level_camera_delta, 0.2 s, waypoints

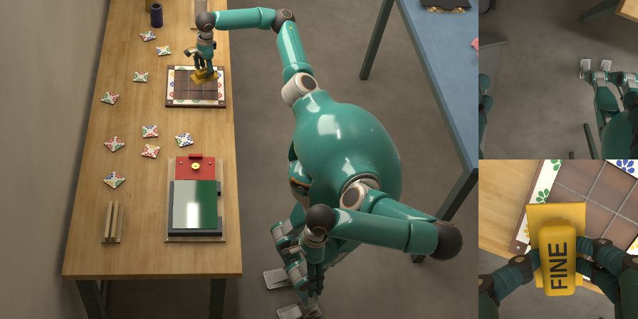R -39 1383 1586, 0 100 1, -51 -1 86, 26, tips 0 -22 145, 12 21 146, -12 21 146. L 265 1277 695, 0 100 0, -31 0 95, 126, tips 0 75 145, 12 -74 147, -12 -74 147. Base. Camera 1518, 5 77 64, 100 -7 0

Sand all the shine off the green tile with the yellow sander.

R486500386499470500485t500527487i500480492m500478492 L500500500500500500500 B500501500
